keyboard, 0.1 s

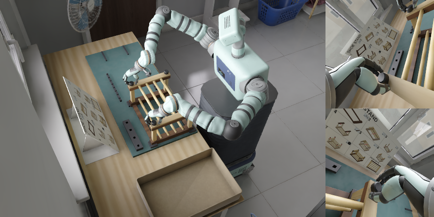R -158 1287 1273, 0 100 1, -100 0 -7, 32, tips 14 17 104, 18 62 105, 4 61 105. L -24 1287 993, 1 100 0, 100 -1 -8, 34, tips 13 -17 104, 18 -62 106, 3 -63 105. Base. Camera 1489, 1 76 64, 100 -1 0

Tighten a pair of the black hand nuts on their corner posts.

R> q11 L> w1 q12 x1 index -1 0 0
